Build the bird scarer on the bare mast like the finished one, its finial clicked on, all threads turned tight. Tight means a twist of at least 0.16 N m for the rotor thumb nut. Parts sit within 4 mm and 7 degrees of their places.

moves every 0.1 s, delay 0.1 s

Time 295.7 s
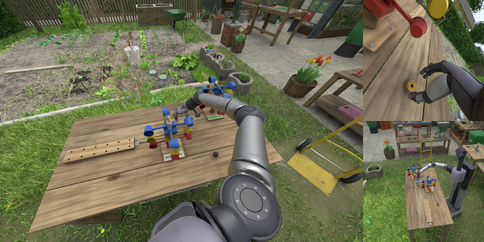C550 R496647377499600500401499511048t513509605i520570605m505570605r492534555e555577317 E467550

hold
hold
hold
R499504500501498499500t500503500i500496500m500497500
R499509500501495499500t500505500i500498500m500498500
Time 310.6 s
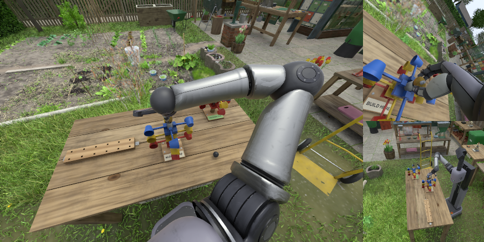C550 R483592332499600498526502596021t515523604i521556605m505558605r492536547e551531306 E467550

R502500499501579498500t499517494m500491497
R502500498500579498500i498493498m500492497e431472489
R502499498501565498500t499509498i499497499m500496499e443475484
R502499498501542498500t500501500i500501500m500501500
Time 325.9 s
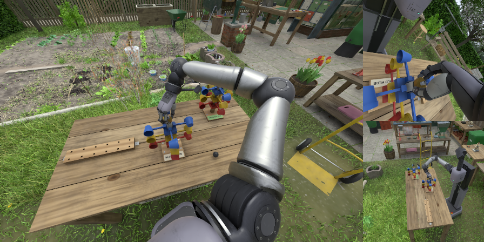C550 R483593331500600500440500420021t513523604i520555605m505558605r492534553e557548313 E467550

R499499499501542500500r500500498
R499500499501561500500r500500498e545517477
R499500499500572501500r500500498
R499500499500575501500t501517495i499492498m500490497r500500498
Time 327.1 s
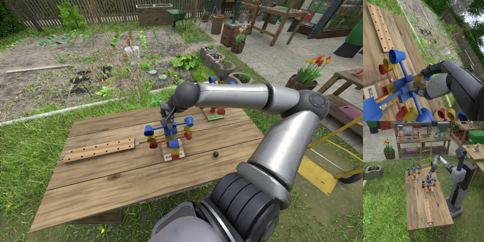C550 R483593331501600498455502589020t514524604i521556605m506559605r492536547e567543304 E467550

R501499500502580500500
R502500500502580499500
R502500500502580499500
R502500499501579498500t498519493m499489496r500501500e430473498
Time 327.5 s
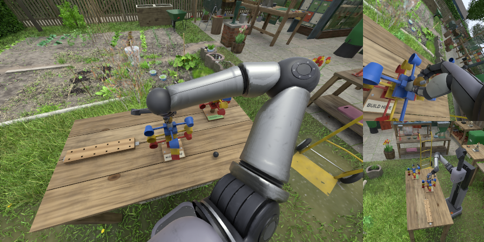C550 R483593332499600499536502593020t515523605i521555605m505557605r492536547e546528307 E467550

R502500498501579498500i498491498m499490497e432472488
R502499498500564498500t499510498i499496499m500496499e444475484
R502499497501542498500t500501500i500501500m501501500r500499500
R502499497501521499500t500499500i500502500m501502500r500499500
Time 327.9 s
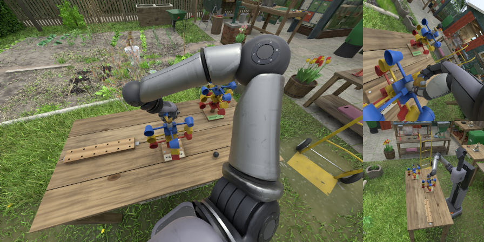C550 R483593332500600499591501541021t515522605i520555605m505557605r492536547e528521303 E467550

Rt500498500i500503500m500503500
R501499498t500497500i500504500m500504500
Rt499494500i500507500m500506500r500499502
Rt498494499m500504500r500499504
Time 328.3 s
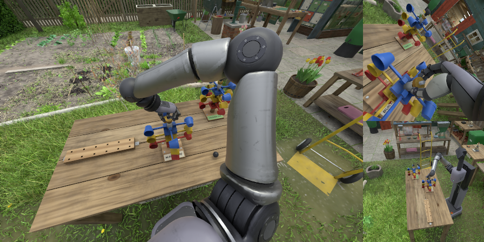C550 R483593331500600500595500530031t515517605i521560605m506562605r492535547e526520303 E467550

Rt498496499r500498505
Rt498499499i499501500r500499505
Rt499501500r500500505
Rr500500503
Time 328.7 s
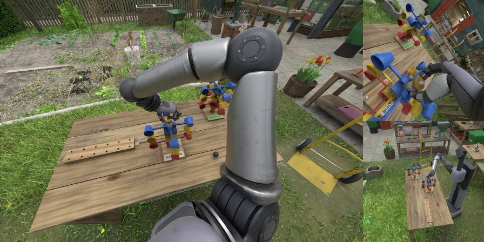C550 R483593331500600500595500530038t513514604i520564605m506564605r492534553e526520303 E467550

Rr500500502
hold
hold
R499500499500477500500
R499500499500454500500e528497495
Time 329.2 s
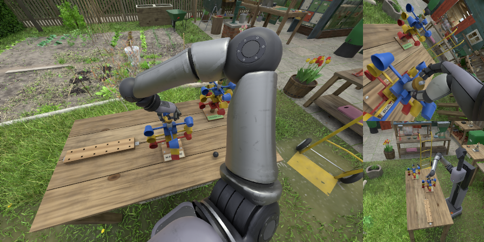C550 R483593332500600500595500531037t513515604i520564605m506564605r492534555e526520302 E467550

R499499499500434500500
R500498498500426500500e558507496
R500498498500423500500
R499499497500422500500e579541507
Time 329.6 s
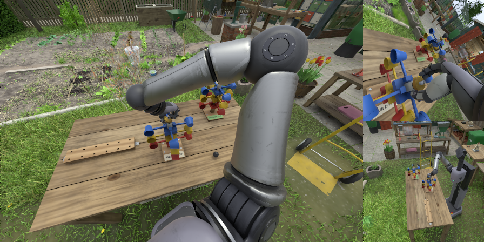C550 R483593332500600499557501582037t513515604i520564605m506564605r492534555e542521301 E467550

R498500497501421500500e584564511
R498500497501421500500e581583511
R500499499501422500500
R500499500502423500500
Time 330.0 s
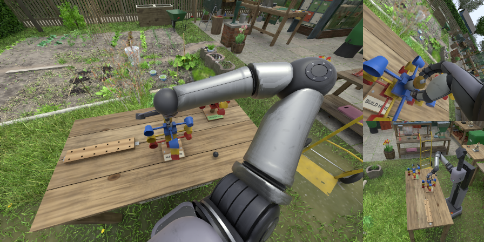C550 R483593331501600498466502594037t513515604i520564605m506564605r492534555e566541304 E467550

R500498500502423501500
R500499500501424501500
R500499500501425502500
R500499501501425502500
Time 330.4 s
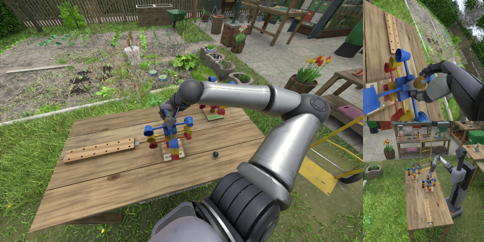C550 R483593331502600498408502540037t513515604i520564605m506564605r492534555e575555302 E467550

R499499501501424502500
R498498500501423502500
R498498500500422502500
R497498499499422502500t500502500i500498500m500498500
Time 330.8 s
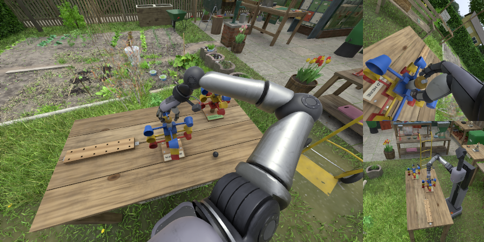C550 R484593331502600500404502471037t513515604i520564605m505564605r492534555e567551307 E467550

R497498499499439503500t500510500i500490500m500490500
R497498498499462503500t500504500i500499500m500498500
Rt500511498i500496499m500495499r500500498
Rt501516495i499495498m499494497
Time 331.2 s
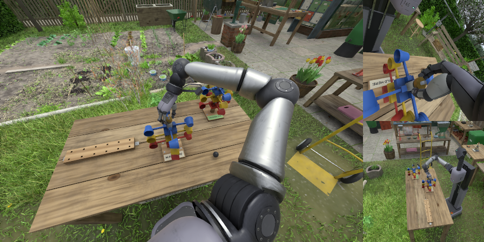C550 R483593331500600500439500421027t513520604i520559605m506560605r492534555e557547312 E467550

R500499498500498500500r500500497
R499499498500501499500t501514496i499494499m500493498
R499499498500519499500m500492498r500500498e515506494
R499499498501542499500t502516496i499493499m500491498r500500498
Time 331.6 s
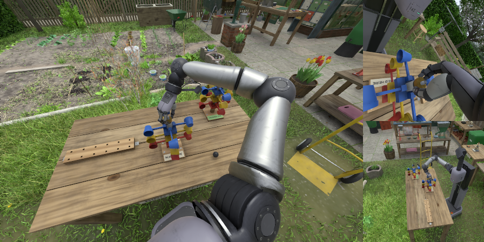C550 R483593331500600499440499420023t513522604i519557604m505559605r492534552e557547312 E467550

R500499498501562500500m500492498r500500498
R500499498501572500500t501512497i500496499m500494498r500500498
R499500499500575501500t501513496i500494498m500492497r500500498
R498500499500575502500t501515495i499492498m500490496r500500498e531520479
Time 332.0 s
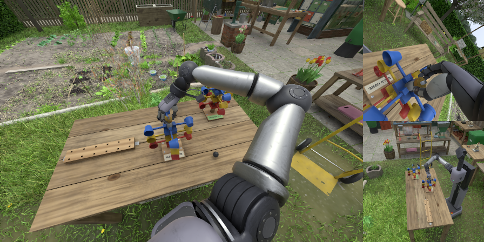C550 R484593331502600501405502470023t513524604i520558605m505560605r492534550e571552305 E467550

R498499499500574502500t502516495m500488496r500501498e520518487
R498499499501573502500
R499499500501574501500e496493502
R499499501501576501500i499491498r500501499
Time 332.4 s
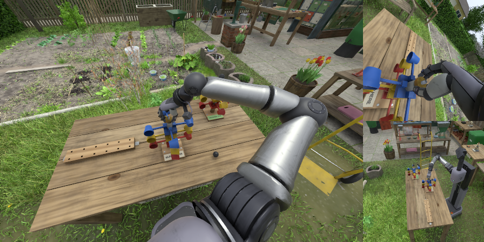C550 R483593331502600499411502546022t513524604i520557605m505560605r492535548e575555302 E467550

R500499501501577501500e465458512
R500499501502579501500
R501499501502579500500e438444513
R501499501502579499500
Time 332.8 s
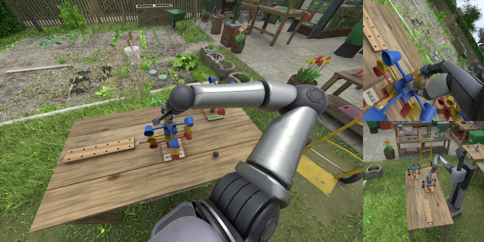C550 R483593331500600498472502596022t515524604i521557605m505559605r492535547e563541306 E467550

R501499500502579499500
R501499500502579498500t498516495m499491497r500501500
R502500499501579498500e429468498
R502500498501579498500t497517494i498493498m500492497e429467487
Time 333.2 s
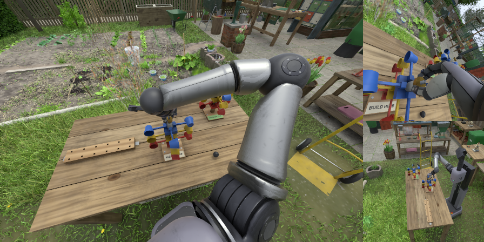C550 R483593332499600499553502585022t516523604i520556605m505558604r492536547e542528308 E467550

R502499498501567498500t498509498i499497499m500496499e441470481
R502499498501545498500t500501500i500501500m501500500r500499500
Rt501499500i500502500m500502500
Rt501498500i500503500m500503500
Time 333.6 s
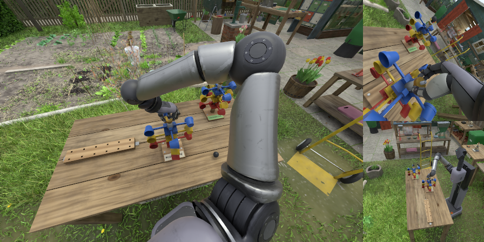C550 R483593332500600500594500535024t516521605i520557605m505558605r492536547e527521303 E467550

R501499498t500497500i500504500m500504500
Rt499495499i500505500m500505500r500499502
Rt497495500r500499504
Rr500499505
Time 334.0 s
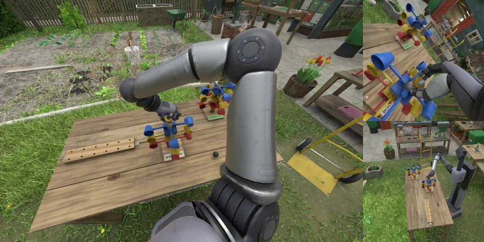C550 R483593331500600500595500530033t516517604i520562605m505563605r492535548e526520303 E467550

Rt497499500r500499505
Ri500501501m500500501r500500504
Rr500500503
hold
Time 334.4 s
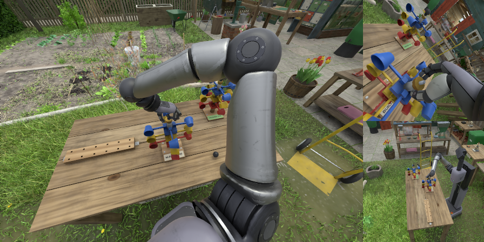C550 R483593331500600500595500530037t513515604i520564606m505564605r492534555e526520303 E467550

Rr500500501
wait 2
R499499499500477500500
R499499499500454500500
R499499499500434500500e545499494
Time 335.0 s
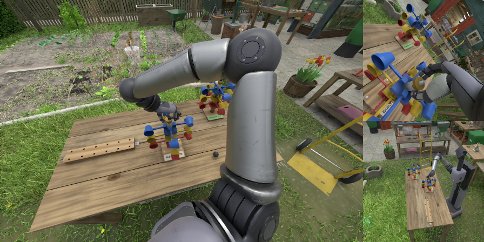C550 R483593332500600500589500546037t513515604i520564606m505564605r492534555e529520302 E467550

R500499498500426500500
R500499498500423500500e569518498
R499499498500422500500e578536503
R498500497500421500500e584562510
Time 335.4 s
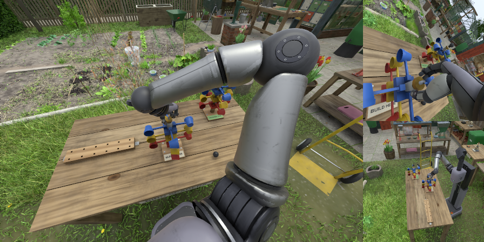C550 R483593332500600499538501592037t513515604i520564606m505564605r492534555e548523301 E467550

R498499497501421501500e581583511
R499499498501422501500
R501499500502423501500
R501499500502424501500
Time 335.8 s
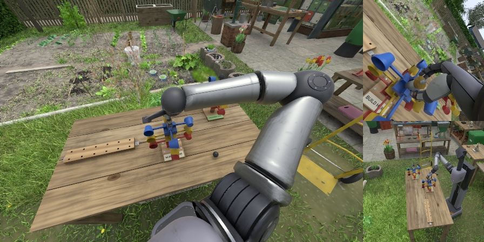C550 R482593331500600498456502590037t513515604i520564606m505564605r492534555e570547303 E467550

R500499500502424501500
R500499500502424501500
R499499501501425502500e493505508
R499499501501424502500
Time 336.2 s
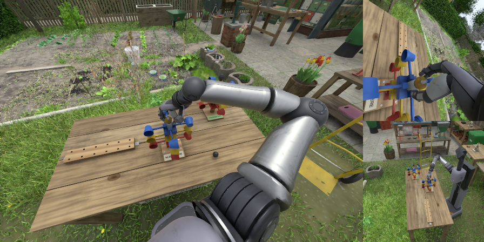C550 R483594331502600499405502531037t513515604i520564606m505564606r492534555e574556303 E467550

R498498501500423502500
R498498500500421502500
R497498499500422502500t500502501i500496500m500497500
R497498498499439503500t500510501i500494500m500494500
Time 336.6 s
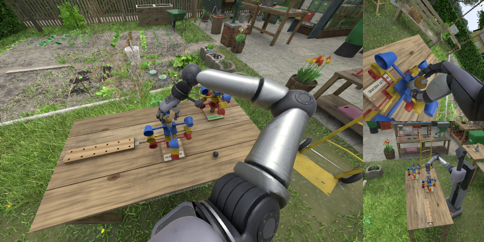C550 R484593331502600501418502443036t513515604i520563606m505564606r492534555e563550310 E467550

Rt500510500i500494500
Rt500506500i500493500m500494500
R500499498500494501500t500501499m500494499
Rt500508498i499496499m500496499
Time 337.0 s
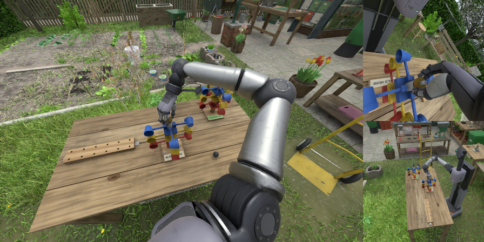C550 R483593331500600500440499420025t513520605i520557606m505559606r492534555e557548313 E467550

Rt501517495i499494498m500494497r500500498
Rt502525492i498491497m500491496
R500499499500501500500r500500497
R500498498500517499500i498490497m500490496
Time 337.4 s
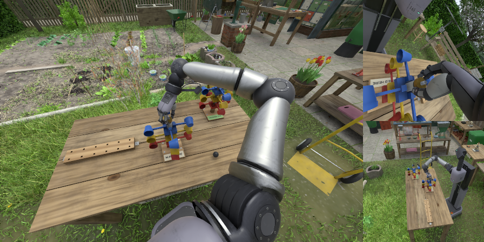C550 R483593331499600500440499420023t513522604i520556606m505558605r492534553e557548313 E467550

R500499498500537499500r500500498
R500499498501555499500r500500498
R499499498501565500500
R498499499501568501500t502519494i499491497r500500498e540521476
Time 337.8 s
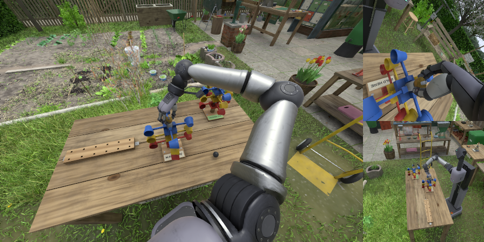C550 R484593331501600500415501447021t513524604i520556605m506559605r492534551e566550308 E467550

R498499500500570501500t502519494i499490497m499487496r500500498
R498499501500570502500m499486495e524519484
R498499501500570502500r500501498e515512490
R499499501501570502500
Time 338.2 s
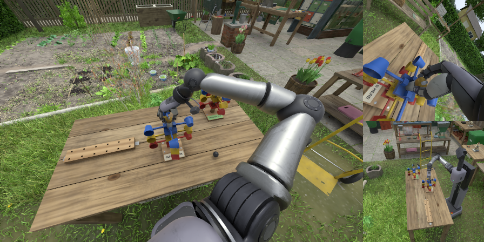C550 R483593331502600500402502518020t513525604i520556605m506560605r492534549e575556302 E467550

R499499502501571501500
R500499502501571500500
R500499502502572500500r499501499e464451510
R501499502502572500500
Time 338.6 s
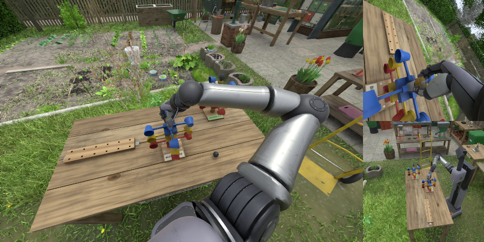C550 R483594331501600498440502580020t513525604i521556605m506559605r492535548e571547303 E467550

R502499502502572500500
R502499501502571499500
R502499500502570499500t500516494i498491497m499489496
R502499500502554499500t500507498i499497499m500496499
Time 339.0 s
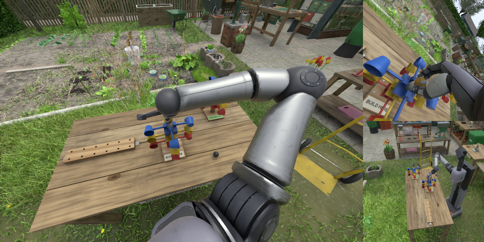C550 R483593331499600499511502599020t514524605i521555605m506558605r491536547e553531306 E467550

R503499499501534499500t501500500i500501500m500501500
Rt503499500i500503500m500503500
Rt503498500i500504500m500504500
Rt502498500i500504500m500504500
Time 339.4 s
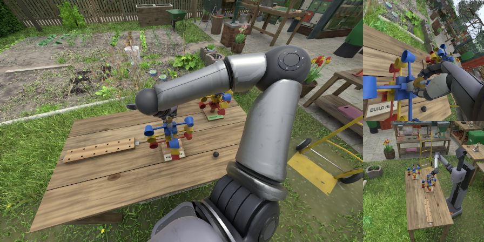C550 R483593331499600500547500588027t513520605i521559605m506561605r491536547e544527306 E467550

R499499499500501499500t500493500i499506500m500505500r500499503
Rm500502500r500499504
Rt499495500i499503500r501499504
Rt499499500r501499505
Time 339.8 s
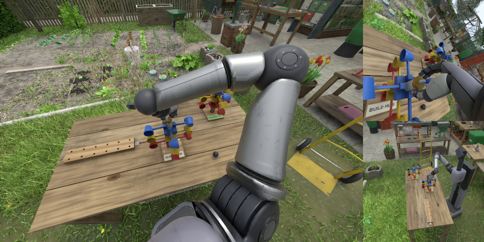C550 R483593331500600500548500588037t513515605i520564605m506565605r491535550e544527306 E467550

Rr500499504
Rr500499504
hold
hold
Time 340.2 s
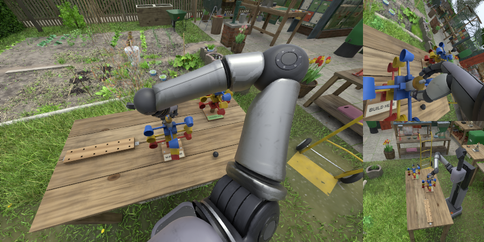C550 R483593331500600500548500588037t513515605i520564605m506564605r492534555e544527306 E467550

R499500499500477500500
R499500499500455500500
R500500499500435500500
R500499498500427500500e570550494
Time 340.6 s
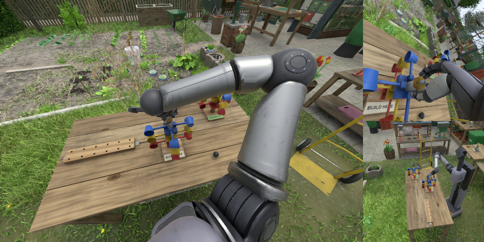C550 R483593331500600499515501599037t513515605i520564605m506564605r492534555e554531305 E467550

R499499498501424501500e567566494
R499499498501424501500
R499499499502425501500
R500498500502428501500t500504500i500497500m500496500
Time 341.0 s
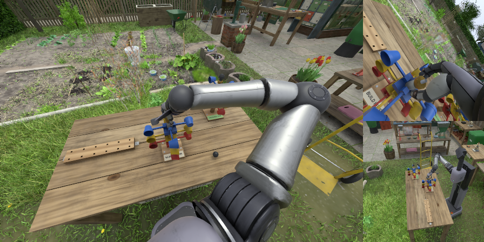C550 R483593331501600498432502573037t512515605i520564605m506564605r492534555e572550303 E467550

R499498500502446502500t500506500i500489500m500489500
R499498501502467502500m500495500
Rt500505500i500495500m500500499
Rt500505500i500502500
